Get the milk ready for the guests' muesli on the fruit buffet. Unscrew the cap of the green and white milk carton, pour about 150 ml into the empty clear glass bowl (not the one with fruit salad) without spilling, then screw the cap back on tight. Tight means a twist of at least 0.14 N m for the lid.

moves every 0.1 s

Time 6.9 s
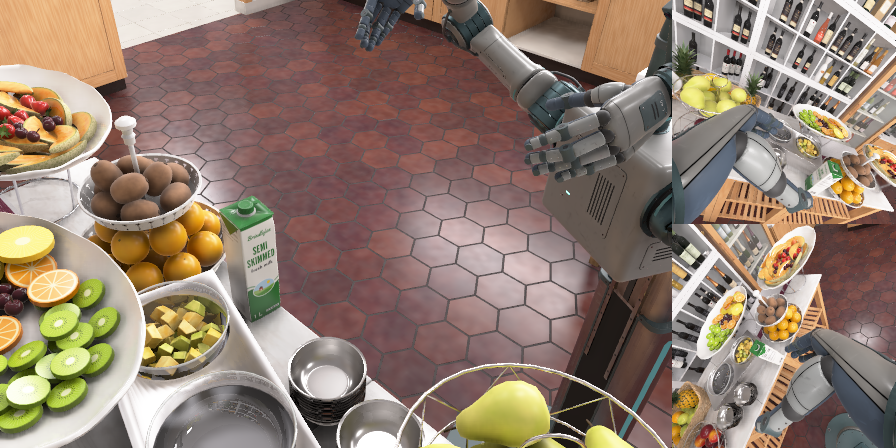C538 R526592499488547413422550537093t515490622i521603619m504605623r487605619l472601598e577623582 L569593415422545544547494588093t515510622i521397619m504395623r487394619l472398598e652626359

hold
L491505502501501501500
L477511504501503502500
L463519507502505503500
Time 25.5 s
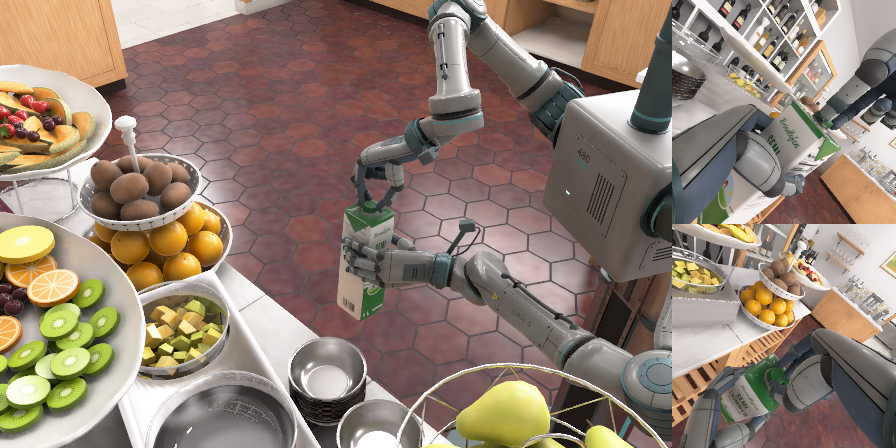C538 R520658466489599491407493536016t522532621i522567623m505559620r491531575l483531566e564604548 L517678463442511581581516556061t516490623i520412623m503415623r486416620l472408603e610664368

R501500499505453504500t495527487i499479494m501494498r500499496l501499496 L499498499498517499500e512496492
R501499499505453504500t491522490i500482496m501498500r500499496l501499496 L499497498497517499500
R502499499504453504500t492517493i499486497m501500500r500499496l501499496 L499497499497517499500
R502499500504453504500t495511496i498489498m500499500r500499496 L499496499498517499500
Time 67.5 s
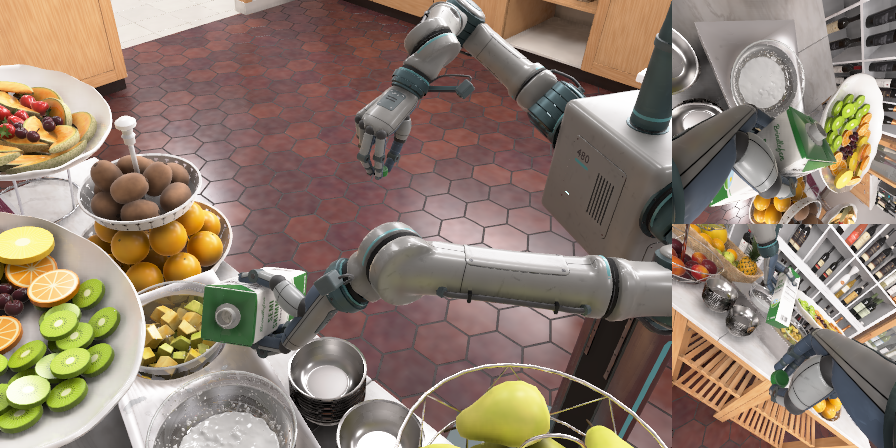C538 R523643470489599491430485430019t515529622i524562622m506563622r492529564l483531556e571618574 L474640386410507544513410541060t505487621i522413623m505411623r488407619l472404602e606622375

L509476522484500505500
L513481530485503505500
L516487531486506505500e514480503
L517492528487508506500e515485500
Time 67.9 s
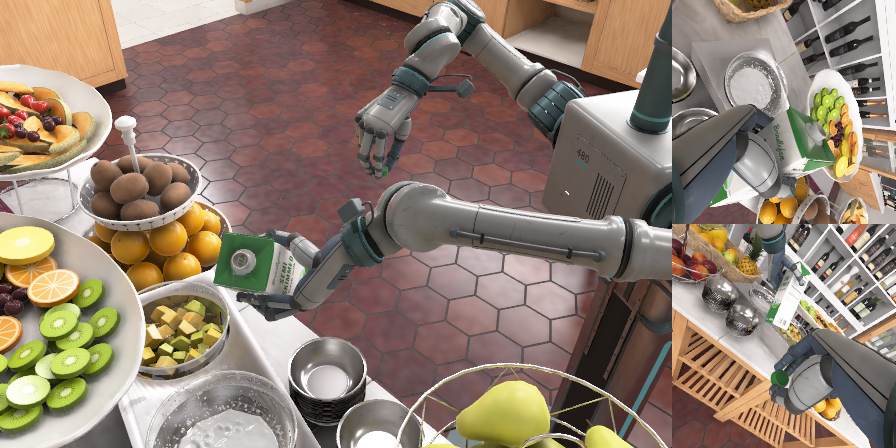C538 R523643471489599490430485430019t515529622i524562622m506563622r492529564l483531556e571618574 L479632397411511545522424561060t505487621i522413623m505411623r488407619l472404602e611612376

L517495526488510506500
L517498524488511506500
L516498524488511507500
L517501524487511507500
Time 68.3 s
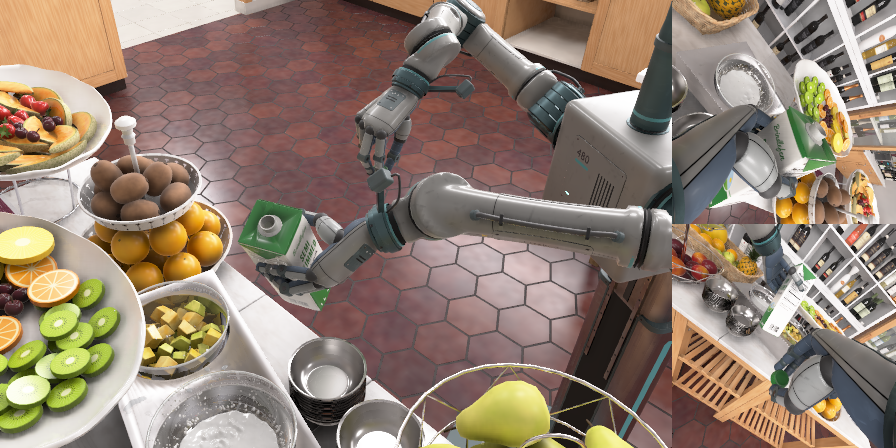C538 R523643470489599490430485430019t515529622i524562622m506563622r492529564l483531556e571618574 L485632408418512556540441570060t506487621i521413623m504411623r488408619l472404602e617609375

L517503524488511508500
L517505523488511508500
L516507522488511508500
L515509522489511509500
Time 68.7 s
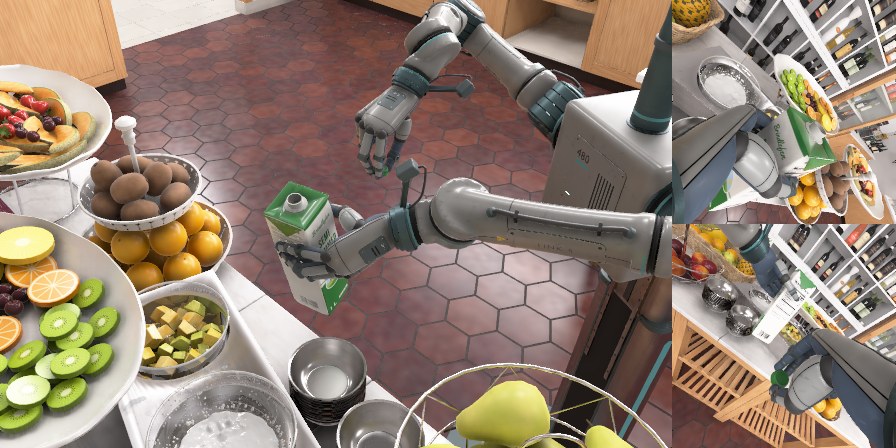C538 R523643470489599490430485430019t515529622i524562622m506563622r492529564l483531556e571618574 L493634418426514566557462572060t507487622i521413623m504411623r488408620l472405602e620611372

L515510523489511510500
L515511522489511510500
L515513522489511510500
L515515523490512511500
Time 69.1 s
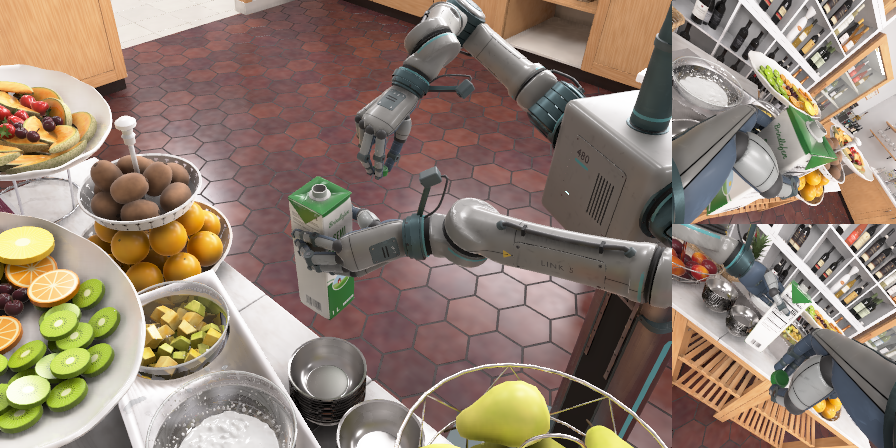C538 R523643471489599490430485430019t515529622i524562622m506563622r492529564l483531556e571618574 L499640428435516575573484567060t508488622i521413623m504412623r488409620l472405602e621619367

L514515522491511510500t507465490m501516498r500503500l500501501
Rt501516495i498490497m500495498 L512514519493509508500
L509511515495507507500
L505505508497504504500t506464490r500503500l500502501
